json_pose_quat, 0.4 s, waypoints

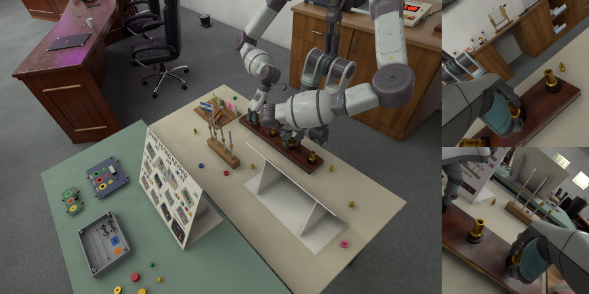R 483 -8 58, 1 -2 -100, 100 7 0, 24, tips 20 34 153, 34 77 155, 8 80 155. L 478 238 58, 1 0 -100, 99 -16 1, 24, tips 22 -34 153, 34 -78 155, 9 -78 154. Base. Camera 1160 815 1017, -31 -61 -73, -80 58 -14
{"right": {"position": [0.483, -0.008, 0.058], "rotation": [0.009, 0.680, 0.733, -0.006], "gripper": 0.024, "thumb": [0.020, 0.034, 0.153], "index": [0.034, 0.077, 0.155], "middle": [0.008, 0.080, 0.155]}, "left": {"position": [0.478, 0.238, 0.058], "rotation": [0.002, 0.760, 0.650, 0.005], "gripper": 0.024, "thumb": [0.022, -0.034, 0.153], "index": [0.034, -0.078, 0.155], "middle": [0.009, -0.078, 0.154]}, "base": [0.000, 0.000, 0.000]}

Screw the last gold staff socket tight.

{"right": {"position": [0.484, -0.010, 0.058], "rotation": [0.005, 0.349, 0.937, -0.005], "gripper": 0.040, "thumb": [0.021, 0.028, 0.153], "index": [0.034, 0.088, 0.155], "middle": [0.008, 0.088, 0.155]}, "left": {"position": [0.479, 0.239, 0.059], "rotation": [0.005, 0.454, 0.891, -0.001], "gripper": 0.040, "thumb": [0.022, -0.027, 0.153], "index": [0.033, -0.088, 0.155], "middle": [0.009, -0.088, 0.154]}}
